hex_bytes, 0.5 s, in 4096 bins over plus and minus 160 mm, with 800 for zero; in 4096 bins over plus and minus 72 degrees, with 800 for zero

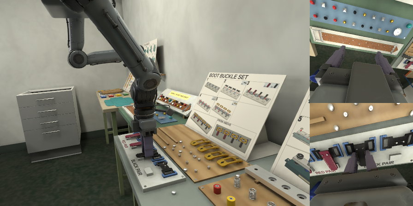R -46 297 642, -1 100 0, 32 0 -95, 27. L -103 128 1284, 0 100 0, 33 0 -94, 94. Base. Camera 1130, -1 20 98, 100 7 0

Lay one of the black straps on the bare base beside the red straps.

8007FB80C8018037FF8E4800800800800800800000800800800
